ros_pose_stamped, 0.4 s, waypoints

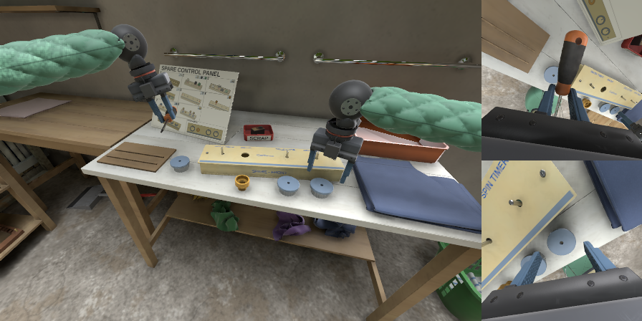R 600 -206 82, 0 0 -100, -51 -86 0, 82. L 718 289 186, 0 -27 -96, 22 -94 26, 26. Base. Camera 148 7 439, 81 6 -59, 8 -100 0
right_pose: {position: {x: 0.6005, y: -0.2058, z: 0.0822}, orientation: {x: 0.965, y: -0.263, z: 0.001, w: 0.001}}
right_gripper: {position: 0.0823}
left_pose: {position: {x: 0.7182, y: 0.2894, z: 0.1858}, orientation: {x: 0.985, y: 0.110, z: -0.014, w: 0.135}}
left_gripper: {position: 0.0262}
base: {forward: 0.0000, left: 0.0000, turn_left: 0.000}

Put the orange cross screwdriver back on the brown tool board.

right_pose: {position: {x: 0.6002, y: -0.2057, z: 0.0825}, orientation: {x: 0.965, y: -0.263, z: 0.001, w: 0.001}}
left_pose: {position: {x: 0.7262, y: 0.3736, z: 0.1746}, orientation: {x: 0.921, y: 0.386, z: -0.017, w: 0.057}}
left_gripper: {position: 0.0000}
